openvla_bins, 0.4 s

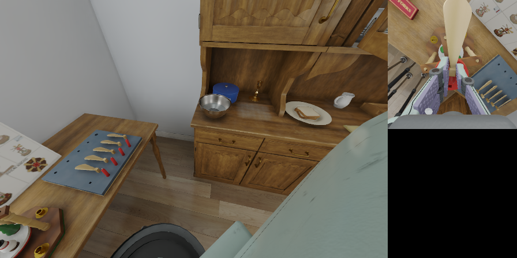R -620 194 220, -2 73 69, -51 -60 62, 12. Base. Head -35 43. Camera 597, 0 -73 -68

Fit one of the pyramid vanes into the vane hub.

128 132 132 128 128 128 19 128 128 128 128 128
